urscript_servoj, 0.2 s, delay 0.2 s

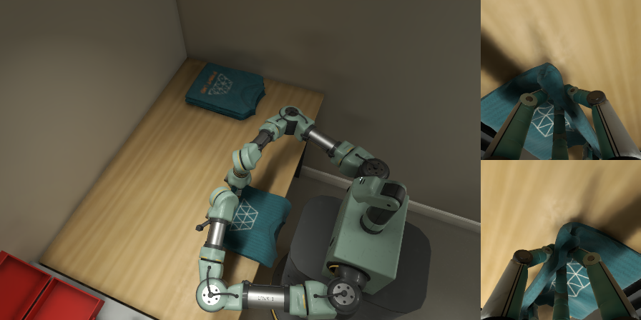R joints 89 26 -80 105 123 -120 -61, 508 -90 79, 17 0 -99, -99 0 -17, 6, tips 0 -14 147, 7 5 148, -9 6 148. L joints 85 24 -74 105 124 -128 -57, 510 80 80, 18 0 -98, 98 0 18, 4, tips 0 12 148, 4 -8 146, -6 -7 146. Torso joints 266. Base. Camera 213 492 1297, 23 -49 -84, -92 -39 -3
servoj([1.5470, 0.4620, -1.3945, 1.8386, 2.1387, -2.0984, -1.0694]) # right
rq_move(244) # right
set_thumb([0.000, -0.014, 0.147]) # right
set_index([0.007, 0.005, 0.148]) # right
set_middle([-0.009, 0.006, 0.148]) # right
servoj([1.4796, 0.4231, -1.2999, 1.8246, 2.1599, -2.2282, -1.0012]) # left
rq_move(247) # left
set_thumb([0.000, 0.012, 0.148]) # left
set_index([0.004, -0.008, 0.146]) # left
set_middle([-0.006, -0.007, 0.146]) # left
set_torso([0.266])
set_base([0.000, 0.000, 0.0000])

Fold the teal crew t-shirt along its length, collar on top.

servoj([1.5397, 0.4511, -1.3918, 1.7842, 2.1658, -2.1033, -1.1065]) # right
rq_move(255) # right
set_thumb([0.000, 0.001, 0.140]) # right
set_index([-0.012, -0.007, 0.135]) # right
set_middle([0.011, -0.006, 0.135]) # right
servoj([1.4751, 0.4117, -1.2983, 1.7697, 2.1848, -2.2331, -1.0358]) # left
rq_move(255) # left
set_thumb([0.000, -0.005, 0.139]) # left
set_index([-0.010, 0.006, 0.135]) # left
set_middle([0.007, 0.004, 0.136]) # left
